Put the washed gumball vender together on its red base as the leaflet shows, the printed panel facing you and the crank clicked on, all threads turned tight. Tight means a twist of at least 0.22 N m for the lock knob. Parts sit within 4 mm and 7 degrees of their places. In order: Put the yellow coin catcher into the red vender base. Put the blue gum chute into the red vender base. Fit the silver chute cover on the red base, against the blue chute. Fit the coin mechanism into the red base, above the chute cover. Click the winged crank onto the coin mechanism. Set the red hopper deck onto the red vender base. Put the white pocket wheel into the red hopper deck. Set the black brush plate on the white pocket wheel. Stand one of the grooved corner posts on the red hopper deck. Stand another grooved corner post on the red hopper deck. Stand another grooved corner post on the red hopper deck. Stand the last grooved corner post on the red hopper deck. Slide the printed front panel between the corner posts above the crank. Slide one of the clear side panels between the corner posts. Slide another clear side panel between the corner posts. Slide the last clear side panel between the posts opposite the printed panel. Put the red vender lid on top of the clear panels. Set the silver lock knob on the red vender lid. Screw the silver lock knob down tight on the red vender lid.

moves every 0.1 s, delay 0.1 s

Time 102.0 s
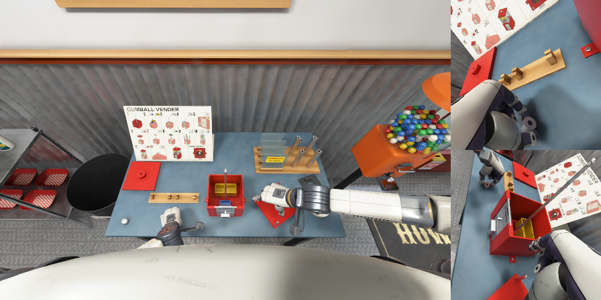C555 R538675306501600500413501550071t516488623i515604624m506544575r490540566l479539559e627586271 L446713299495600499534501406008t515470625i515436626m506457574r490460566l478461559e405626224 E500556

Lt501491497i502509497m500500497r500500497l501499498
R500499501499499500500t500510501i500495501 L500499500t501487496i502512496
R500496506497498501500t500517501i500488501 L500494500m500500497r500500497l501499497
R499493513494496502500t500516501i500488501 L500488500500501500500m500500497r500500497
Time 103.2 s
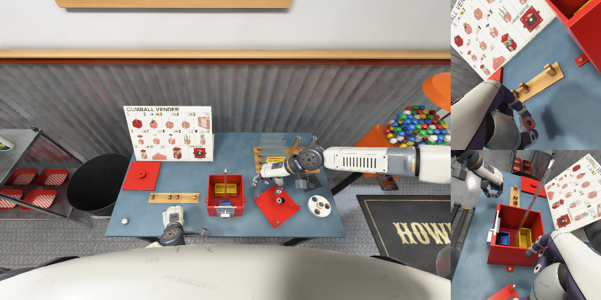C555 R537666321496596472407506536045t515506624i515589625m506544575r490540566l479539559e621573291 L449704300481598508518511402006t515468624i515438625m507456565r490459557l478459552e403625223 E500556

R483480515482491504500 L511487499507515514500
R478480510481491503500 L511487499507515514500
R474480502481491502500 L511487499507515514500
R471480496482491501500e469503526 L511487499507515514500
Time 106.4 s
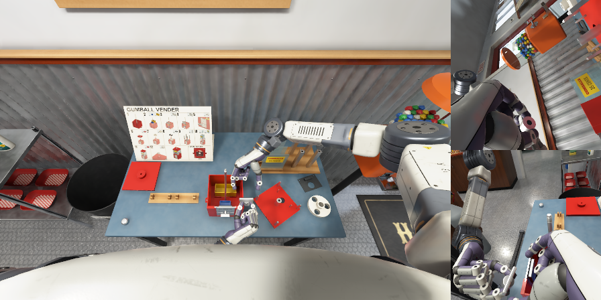C555 R517653316504569428401511506044t515506624i515588625m506544575r490540566l479539559e597581309 L518665304505493600402517506007t516468624i515438625m507455563r490457556l478458551e418632249 E500556

hold
hold
R500505497498500499500
R500509493497500497500
R500512489496500496500
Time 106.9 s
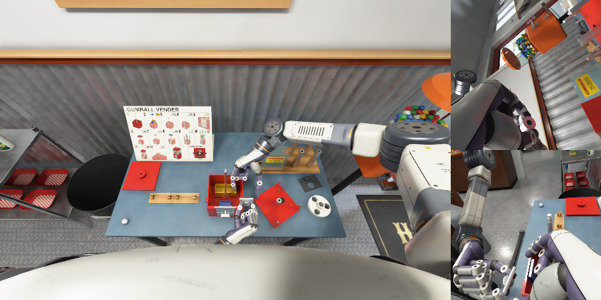C555 R517653316504569427401512506044t515506624i515588625m506544575r490540566l479539559e597581309 L517665304505493600402517506007t516468624i515438625m507455563r490457556l478458551e418632250 E500556

R500512487497500497500
R501512487498500498500
R501510488
R501508491
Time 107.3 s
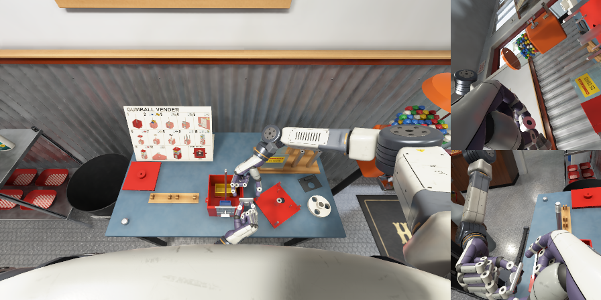C555 R517657311507565425401516505044t515506624i515588625m506544575r490540566l479539559e596584308 L518665304505493600402517506007t516468624i515438625m507455563r490457556l478458551e418632250 E500556

R500506494
R500503497
R500501499
hold
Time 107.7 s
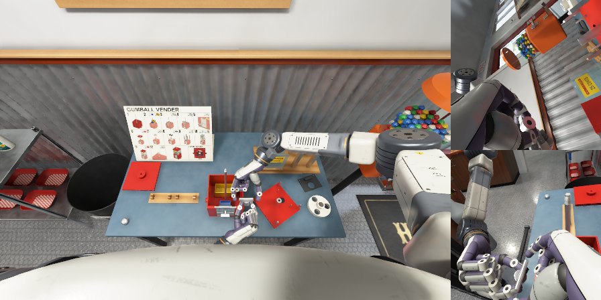C555 R517660308507565424402517505044t515506624i515588625m506544575r490540566l479539559e596585308 L517665304505493600402517506007t516468624i515438625m507455563r490457556l478458551e418632250 E500556

Rt500505500i500494500
hold
Rt500505500i500494500
Rt500504500i500494500
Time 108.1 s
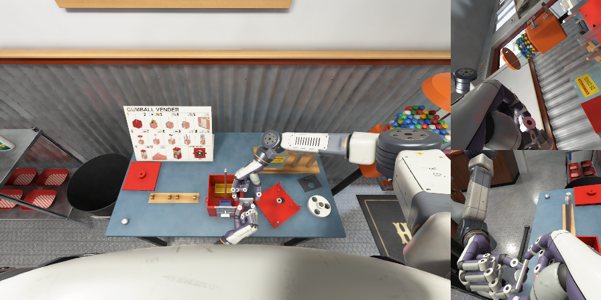C555 R517660308507565424402516505039t515510624i515583625m506544575r490540566l479539559e597585308 L517665304505493600402517506007t516468624i515438625m507455563r490457556l478458551e418632250 E500556

hold
Rt500503500i500499500
Rt500503500i500501500
Rt500504500
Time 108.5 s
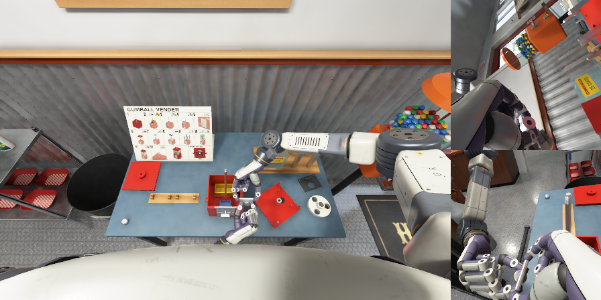C555 R517660308507565425402516505033t515514624i515580625m506544575r490540566l479539559e597585308 L518665304505493600402517506006t516468624i515438625m507455563r490457556l478458551e418632250 E500556

Rt500499500 Lt500489496i502512496
Rt500506500i500492500m500500499r500500499l500500499
Rt501514498i501484498m500500497r500500497l501500498
Rt502520497i502479497l501501497
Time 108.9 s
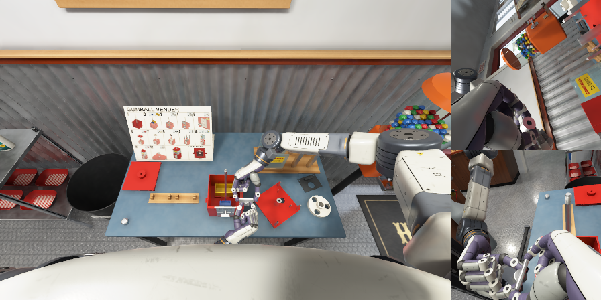C555 R517660308507565425402516505031t515516624i515579625m506544574r490540565l478539559e597585308 L517665304505493600402517506007t516468624i516438625m507455563r490457556l478458551e418632250 E500556

Rm500500497r500500497
Rt501521496i502479496m500500497r500500497l501500497
Rm500500497r500500497l500500498
Rm500500497r500500497l500500498
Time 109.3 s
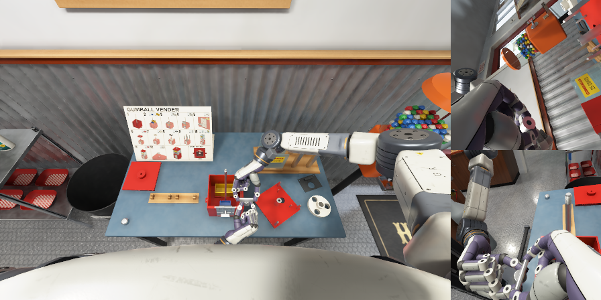C555 R517660308507565425401516505029t515517624i515578625m506544570r490540561l479539555e597585308 L518665304505493600402517506007t515468624i516438625m507455563r490457556l478458551e418632250 E500556

Rt502521496m500500497r500501497l500500498
hold
Rm500500497r500501498l500501498 Lt500494499i500506499
Lt500501500i500501500
Rm500500497r499501498 Lt500502500i500498500
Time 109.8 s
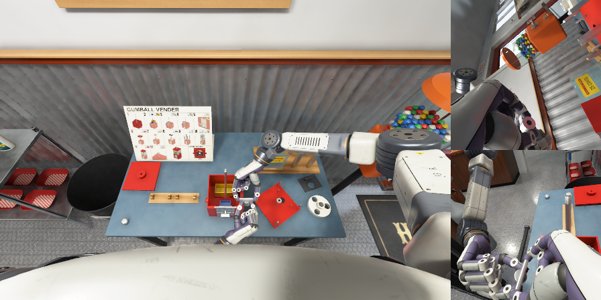C555 R517660308507565425401516505029t515517624i515578625m507544565r490541558l479540552e597585308 L518665304505493600402517506007t515468624i515437626m507455563r490457556l478458551e418632250 E500556

Lt500504500i500496500
Rm500501498r500501499l500501499 Lt500508500i500492500m500500502r500501502l500501501
Lt500509500i500492500m500501507r500503503l501503503
Lt500506500m500501509r500502506l500501504
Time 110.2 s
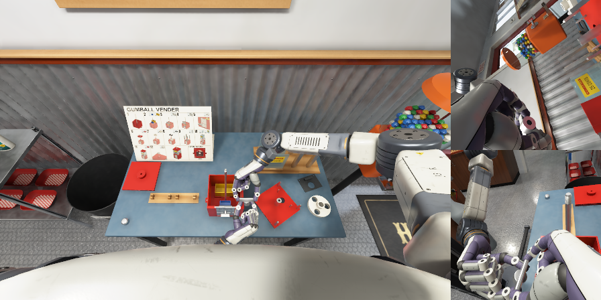C555 R517660308507565425402516505030t515517624i515578625m507544563r490542556l478541551e597585308 L517665304505493600402517506016t516474624i515431626m507455564r490458557l478459551e418632250 E500556

Lr500501504l500501503
Li499500500m499500505l500499504
Lr500500502l501501504
Lr500500502l501501504
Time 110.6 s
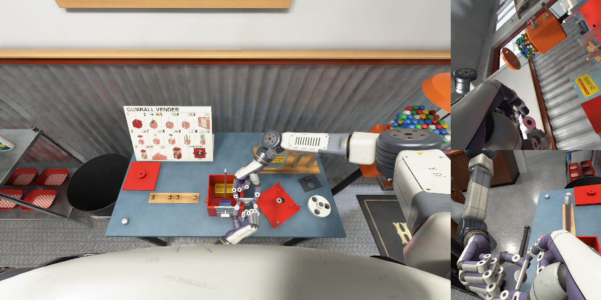C555 R517660308507565425402516505030t515517624i515578625m507545562r490542556l478541551e597585308 L517665304505493600402517506022t516478624i515428626m506457573r490460562l478460556e418632250 E500556

Lm500500501r500500502
Li500501500r500500502
Lr500500502
Lr500500502
L500500499
L499500493
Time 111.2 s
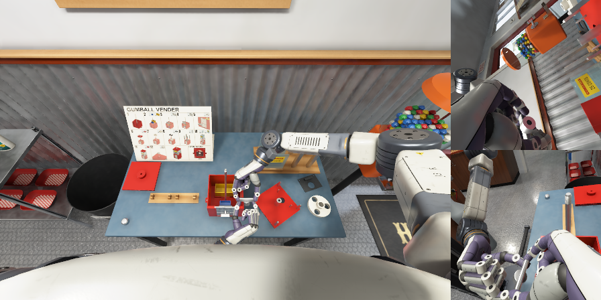C555 R517660308507565425402517505030t515517624i515578625m507545562r490542556l478541551e597585308 L517665304505493600402517506022t515479624i515428626m506457574r490460565l479461559e418632250 E500556

L499501486
L496502477
L494502474499500500500
L493500480492499501500
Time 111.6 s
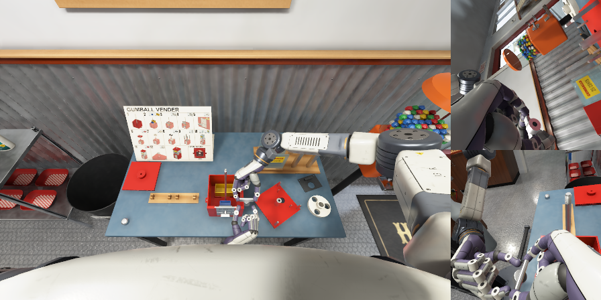C555 R517660308507565424402516505030t515517624i515578625m507545562r490542556l478541551e596585307 L517665298505493600402517506022t515479624i515428626m506457574r490460566l479461559e417632247 E500556

L493497490485499501500
L493496498480498500500
L491496501479498500500
L491496503478498500500e484494491
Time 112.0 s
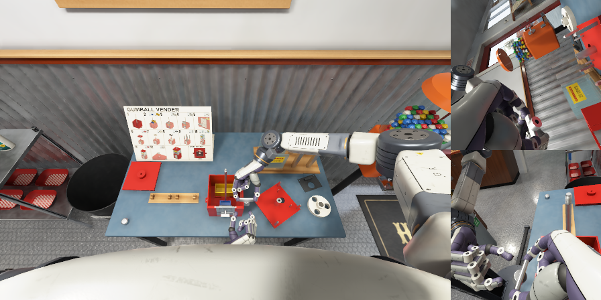C555 R517660308507565425401516505030t515517624i515578625m507545562r490542556l478541551e597585308 L514665294504509600401517502021t515479624i515428626m506457574r490460566l479461559e412631241 E500556

L490496505479499500500
L490496505479498500500
L489495506479498500500
L489495506478498500500
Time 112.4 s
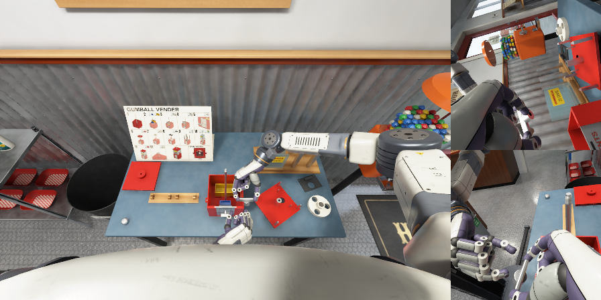C555 R517660308507565424402516505030t515517624i515578625m507545562r490542556l478541551e597585308 L510665296501540592402516494021t515479624i515428626m506457574r490460566l479461559e407628238 E500556

L488496507478498500500
L487496507478498500500
R500501500t500521496r499501499 L486496508478498500500e485490529
R497506497503500500500 L485497508478499500500
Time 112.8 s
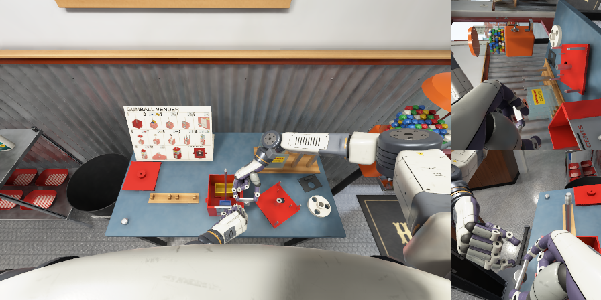C555 R517660308507565425402516505030t515517624i515578625m507545562r490542556l478541551e597585308 L505664298499564577402514487021t515479624i515428626m506457574r490460566l479461559e402626242 E500556

R493513493508499500500e499499501 L483497509478499501500
R487522487514498499500e497500502 L478496511478498500500
R484528484518498499500e496501502 L473496513478498500500
R481532480520498499500e494503502 L468496516478498499500
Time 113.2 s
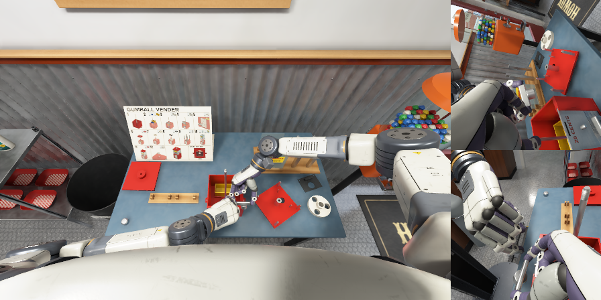C555 R514666305509574433402517505030t514517624i515578625m507545562r490543556l478541551e596585308 L498663301498583555402510481021t515479624i515428626m506457574r490460566l479461559e395620254 E500556

R482532481521498500500e491502504 L465496517478498499500
R485525484522498500500 L462495518477498498500
R490517489522498500500 L460496519477498499500
R494510492521498500500 L461496519479498499500
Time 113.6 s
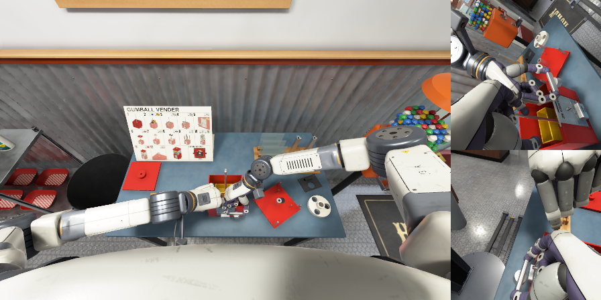C555 R508678300511589456401515507030t514517624i515578625m507545562r490543556l478541551e593585309 L484662306499596529403506477021t515479624i515428626m506457574r490460566l479461559e384607265 E500556

R496507492520498501500e500497502 L463496517480498499500
R496506492520497501500e511517486 L469496514483498498500
R496507492520498501500 L475497512486498499500
R497507494521498501500 L487498506491499499500
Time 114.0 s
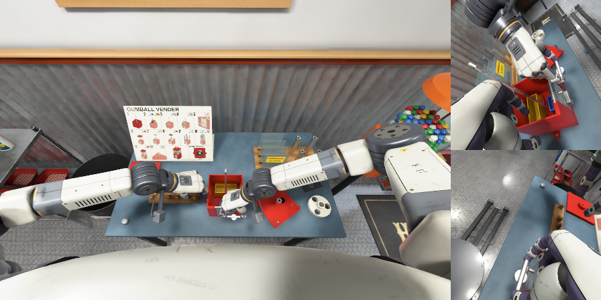C555 R507681297511597478401513507030t514517624i515578625m507545562r490543556l478541551e593584310 L472661311500600508403502474021t515479624i515428626m506457574r490460566l479461559e376592271 E500556

R497507494522498501500
R497508495522498500500 L499500500
R496508494522498500500t503521496
R496508494522498500500
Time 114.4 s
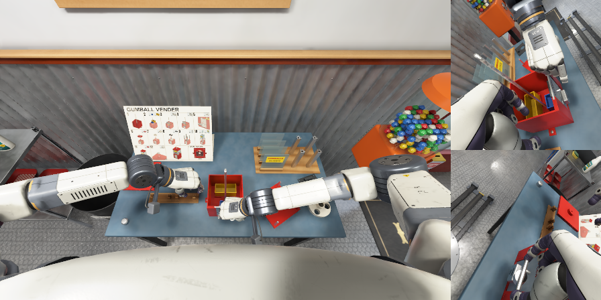C555 R505684296510599508401509508030t514517624i515578625m507545562r490543556l478541551e598597299 L468660312501600500404501473021t515479624i515428626m506457574r490460566l479461559e374589272 E500556

R496508493522498501500
R497509494522498501500
R497510493522498501500
R496510494522498500500e497523470
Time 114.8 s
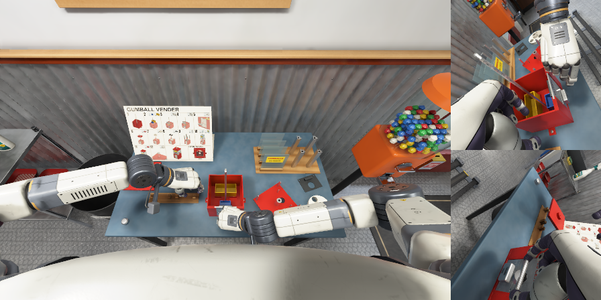C555 R503687295508593536400505508030t515517624i515578625m507545562r490543556l478541551e600608286 L468660312501600500404501473021t515479624i515428626m506457574r490460566l479461559e374589272 E500556

R496510493522497500500e495521472
R496509494522497500500e495519473
R496510494522497500500e494518472
R496509494521498501500e492516475
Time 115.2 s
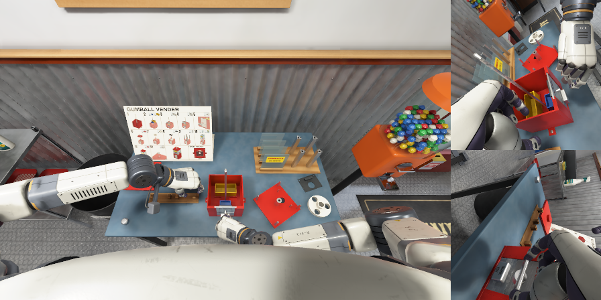C555 R502690293506579561400503506030t515517624i515578625m507545562r490543556l478541551e599616275 L468660312501600500404501473021t515479624i515428626m506457574r490460566l479461559e374589272 E500556

R496509494521498501500
R497509495522498501500
R497509496522498500500
R497509496522498500500
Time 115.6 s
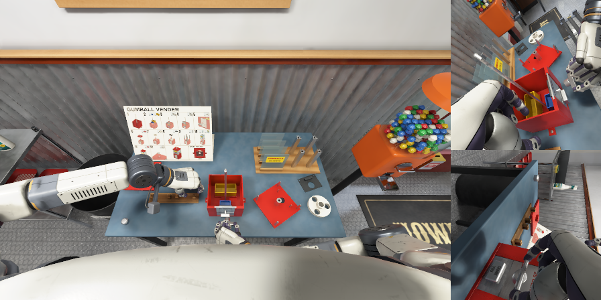C555 R500693292503559581400500504030t515517624i515578625m507545562r490543556l478541551e595622266 L468660312501600500404501473021t515479624i515428626m506457574r490460566l479461559e374589272 E500556

R497508497521497500500
R497508499517498501500
R497508502512498501500
R497506507506499500500
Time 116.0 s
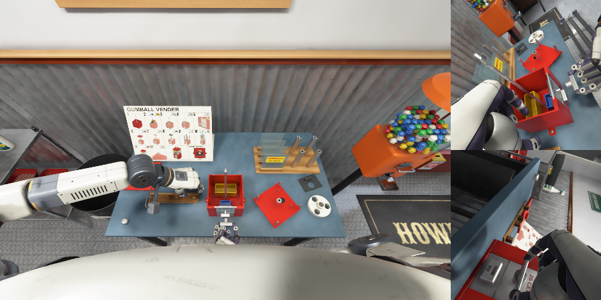C555 R499695291500537593400499501030t515517624i515578625m507545562r490543556l478541551e590627261 L468660312501600500404501473021t515479624i515428626m506457574r490460566l479461559e374589273 E500556

R499503510e494501507
R500500509
R500500505500500500500
hold
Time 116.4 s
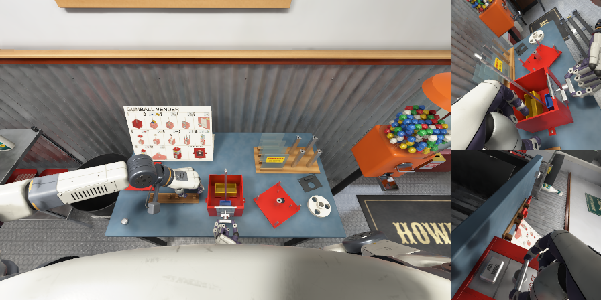C555 R499696294500534594400499500030t515517624i515578625m507545562r490543556l478541551e587628262 L468660312501600500404501473021t515479624i515428626m506457574r490460566l479461559e374589272 E500556

hold
hold
hold
R500499501
R500499503
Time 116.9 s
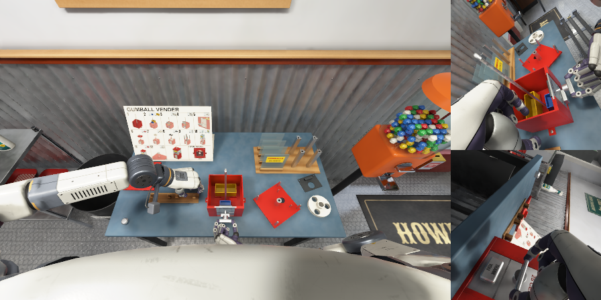C555 R499696295500534594400499500030t515517624i515578625m507545562r490543556l478541551e587628262 L468660312501600500404501473021t515479624i515428626m506457574r490460566l479461559e374589273 E500556

R500499504
R499499505t500521496
R500499506
R500499507
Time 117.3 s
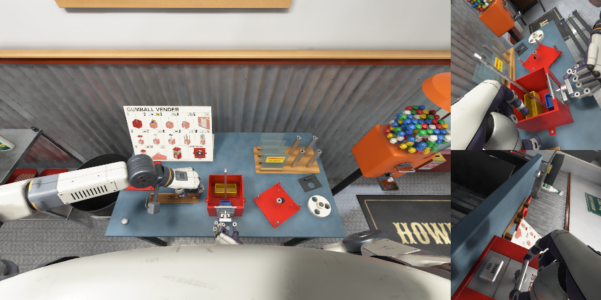C555 R499696296500534594400499500030t515517624i515578625m507545562r490543556l478541551e587627263 L468660312501600500404501473021t515479624i515428626m506457574r490460566l479461559e374589272 E500556

R500500506
R500500506
R500500505
hold
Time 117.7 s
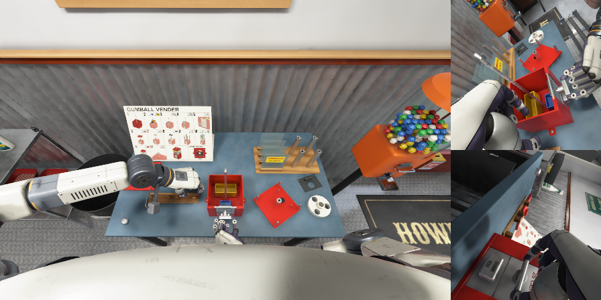C555 R498696298500534594400499500030t514517624i515578625m507545562r490543556l478541551e587627264 L468660312501600500404501473021t515479624i515428626m506457574r490460566l479461559e374589272 E500556

R500500501
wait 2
Rt501513498i501487498
Rt500502500i500498500
Rt500498500i500502500
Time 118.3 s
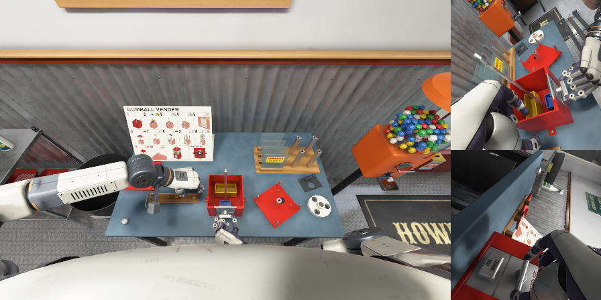C555 R498696299500534594400499500030t514517624i515578625m507545562r490543556l478541551e587627264 L468660312501600500404501473021t515479624i515428626m506457574r490460566l479461559e374589272 E500556

Rt500496500i500504500
Rt500494500i500505500m500500502r500499501l500499501
Ri500504500m500499506r500499502
Rt501498500i500501500m500498507r500498506l501498505
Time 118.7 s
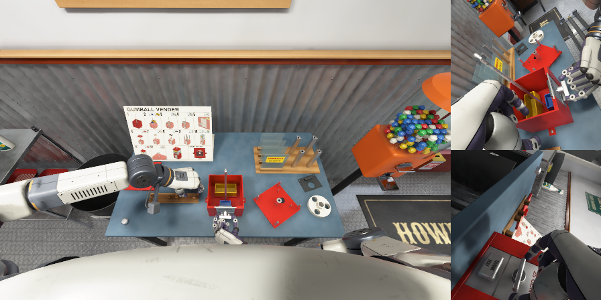C555 R498696299500534594400499500038t514511624i515583625m507545564r490542556l478541551e587627264 L468660312501600500404501473021t515479624i515428626m506457574r490460566l479461559e374589272 E500556

Rm500499507r500499504l501499504
Rm500500506r501497504l501498504
Rr501498503l501499503
Rr500499503
